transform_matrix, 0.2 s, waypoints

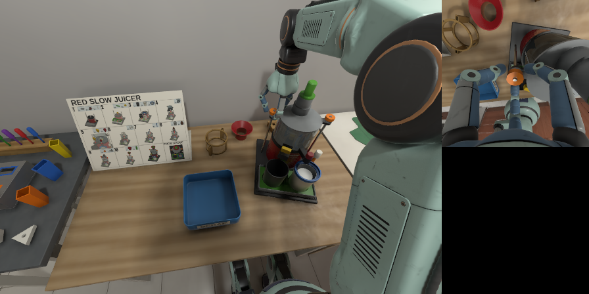R 505 -52 252, 0 0 -100, -65 -76 0, 37, tips 0 -27 147, 23 12 147, -23 12 146. Base. Head -8 51. Camera 56 200 644, 62 -9 -78, -14 -99 0
matrix: 0.763 -0.647 0.000 0.505 -0.647 -0.763 0.005 -0.052 -0.003 -0.004 -1.000 0.252; gripper: 0.037; thumb: 0.000 -0.027 0.147; index: 0.023 0.012 0.147; middle: -0.023 0.012 0.146
base: 0.000 0.000 0.000
head: -0.139 0.890

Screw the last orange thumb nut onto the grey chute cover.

matrix: 0.762 -0.647 0.000 0.505 -0.647 -0.762 0.005 -0.052 -0.003 -0.004 -1.000 0.267; index: 0.023 0.013 0.147; middle: -0.023 0.013 0.146
head: -0.136 0.890
